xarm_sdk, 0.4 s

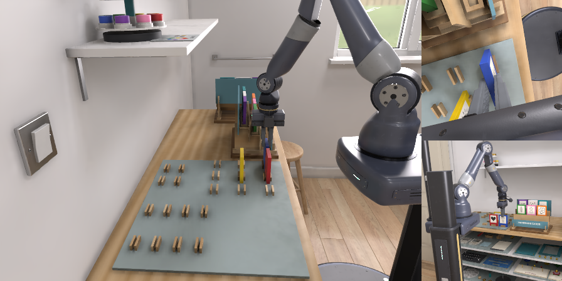R 357 -224 105, 0 1 -100, -99 12 0, 11. Base. Camera 595 812 581, -3 -91 -40, -100 5 -2
arm.set_servo_cartesian([356.6, -224.4, 105.0, -180.0, 0.4, -96.8])
arm.set_gripper_position(88)
base.move(0.0, 0.0, 0.0)

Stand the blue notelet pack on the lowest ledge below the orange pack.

arm.set_servo_cartesian([355.4, -225.7, 146.7, -179.9, 0.4, -96.8])
arm.set_gripper_position(72)
base.move(-0.1, 0.0, 0.0)
